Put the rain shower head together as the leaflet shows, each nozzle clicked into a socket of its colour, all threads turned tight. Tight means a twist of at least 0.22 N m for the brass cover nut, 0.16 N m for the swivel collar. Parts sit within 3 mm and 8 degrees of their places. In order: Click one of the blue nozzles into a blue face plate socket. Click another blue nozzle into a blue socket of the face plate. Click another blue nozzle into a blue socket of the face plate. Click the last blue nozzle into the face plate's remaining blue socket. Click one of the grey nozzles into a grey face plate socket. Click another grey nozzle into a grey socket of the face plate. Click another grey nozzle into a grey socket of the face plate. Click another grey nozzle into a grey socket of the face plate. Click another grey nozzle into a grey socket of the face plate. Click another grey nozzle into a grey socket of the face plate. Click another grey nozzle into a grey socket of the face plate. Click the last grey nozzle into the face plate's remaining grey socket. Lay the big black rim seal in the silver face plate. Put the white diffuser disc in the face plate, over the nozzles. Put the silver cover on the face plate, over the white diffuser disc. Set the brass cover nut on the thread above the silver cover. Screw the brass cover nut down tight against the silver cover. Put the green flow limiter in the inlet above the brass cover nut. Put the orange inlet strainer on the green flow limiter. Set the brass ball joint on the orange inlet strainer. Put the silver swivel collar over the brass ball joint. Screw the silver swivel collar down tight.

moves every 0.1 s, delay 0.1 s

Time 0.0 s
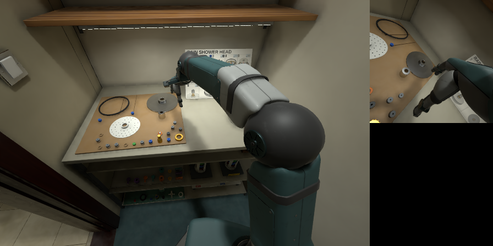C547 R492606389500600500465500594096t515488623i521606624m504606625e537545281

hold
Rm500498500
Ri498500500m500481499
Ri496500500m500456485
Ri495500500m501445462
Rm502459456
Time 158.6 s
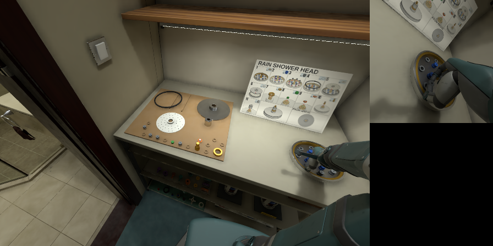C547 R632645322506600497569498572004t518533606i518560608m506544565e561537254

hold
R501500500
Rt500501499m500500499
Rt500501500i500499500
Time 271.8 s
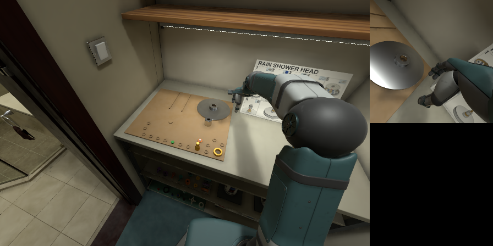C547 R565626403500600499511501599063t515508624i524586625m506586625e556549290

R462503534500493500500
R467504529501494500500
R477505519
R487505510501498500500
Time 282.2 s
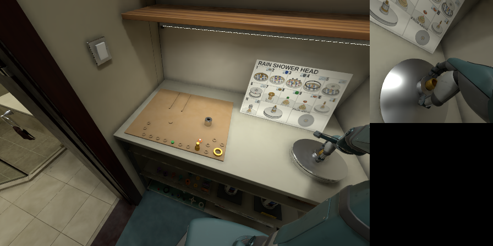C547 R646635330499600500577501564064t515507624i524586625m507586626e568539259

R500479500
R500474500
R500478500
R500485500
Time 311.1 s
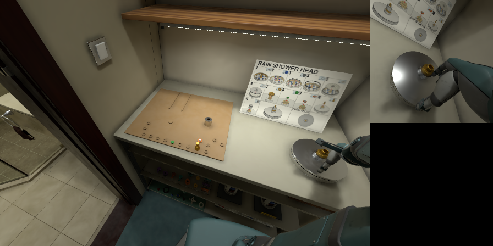C547 R638630317500600501579499561055t515497624i513591626m506543574e556536249

R487500504500497501500i503499501
R487501507500497500500i504502501
R489501509500496500500i503504500
R492500511500496500500i502506499
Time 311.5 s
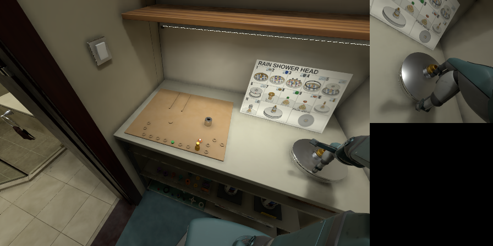C547 R633631319500600500577500564054t515497624i516589627m506543574e554536247

R495500509i501506499
R498500505i500507499
Ri500508499
Ri499508498
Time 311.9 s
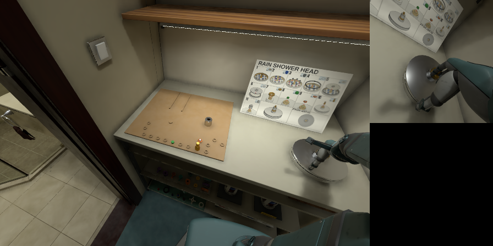C547 R632631321500600500575500566056t515497624i517592627m506543574e554536248

Ri498508498
R501500503500499500500i498509498
R502500508i497509498
R504500511500499500500i497509498
R507500511500499500500i497509497
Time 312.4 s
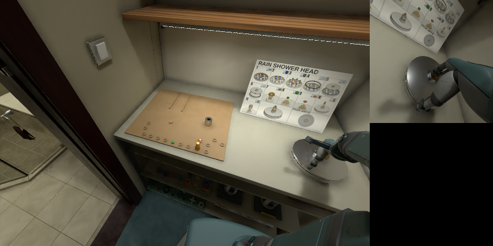C547 R631631323500600500575500567057t514497624i517594626m506543574e555536249

R510500509
R512500506500501500500i498508497
R512500502500502500500i498503499
R512500499500502500500i499500500
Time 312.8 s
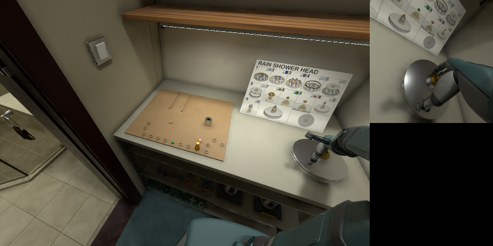C547 R635631327500600500574500567061t515497624i514602623m506543574e558537252

R512500497500502500500i500497501
R511501494500503500500i500495502
R509500491500503500500i500495502
R507500489500503500500i500493502
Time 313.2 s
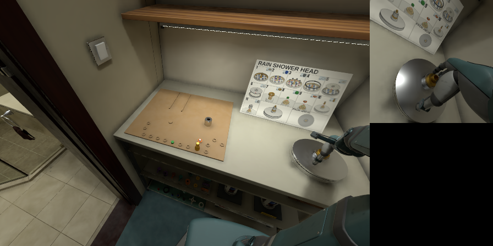C547 R639631326500600500576500565061t515497624i514603623m506543574e560537253

R504500488500503500500i500492502
R501501487500503500500i500491502
R498501487i501490502
R494501488i501489502
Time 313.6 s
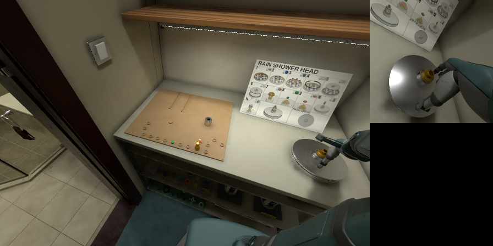C547 R641630321500600501579499561061t515497624i514602624m506543574e559537252

R491502490i502489502
R489502492
R488503496i503491502
R486502499499498501500i503490502
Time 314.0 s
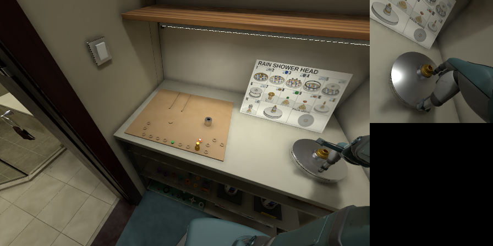C547 R638630317501600501580499561058t515497624i513597625m506543574e555536248

R485502504499497501500
R487501508499496501500i503499501
R490500510i502503500
R492499511500497500500i500506499
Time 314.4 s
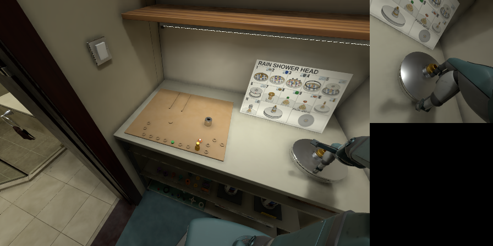C547 R633631318500600500577500564054t515497624i516589627m506543574e554536247

R495500509500497500500i499507498
R498500505i498508498
Ri498508498
Ri498509499
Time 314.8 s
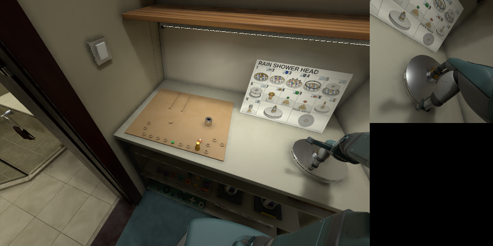C547 R632631321500600500575500566055t515497624i516591626m506543574e554536248

Ri499510498
R498498500i499510498
R494496500500499500500i499511498
R497488501500498499500i499509498
